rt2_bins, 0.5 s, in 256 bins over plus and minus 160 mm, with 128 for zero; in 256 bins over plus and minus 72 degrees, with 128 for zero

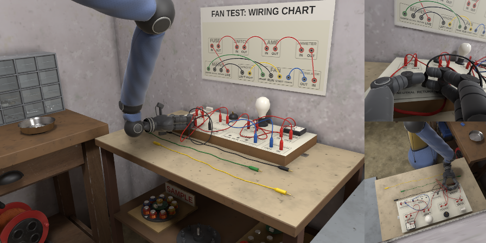R 960 -126 64, 94 -33 -8, -32 -94 8, 2, tips 0 -12 159, 15 11 159, -15 12 160. Base. Camera -93 -909 496, 75 58 -32, 60 -80 -4

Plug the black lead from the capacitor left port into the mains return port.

0 128 128 129 128 128 128 227 128 109 137 128 143 134 128 146 134 128 128 128
